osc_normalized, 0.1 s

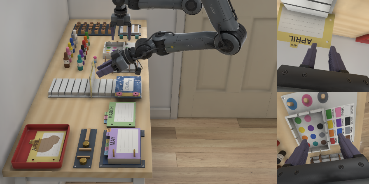R 289 -306 91, 0 4 -100, -100 0 0, 75. L 352 125 128, 86 1 -51, -1 100 0, 33. Base. Camera 184 1458 872, 1 -84 -54, -100 -1 1

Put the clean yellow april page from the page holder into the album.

[0.000, 0.000, 0.000, 0.000, 0.000, 0.000, -0.60, 0.007, -0.126, 0.017, -0.003, -0.171, 0.000, 0.30, 0.000, 0.000, 0.000]
